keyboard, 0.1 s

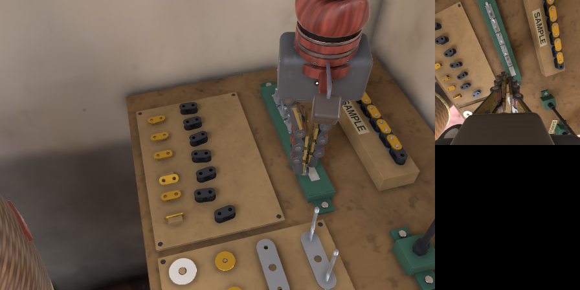R 94 449 358, -1 100 0, 100 1 -9, 4. Base. Camera 1281, -4 76 65, 100 6 0

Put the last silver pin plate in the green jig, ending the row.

> d5 f2 w3 q5 x4
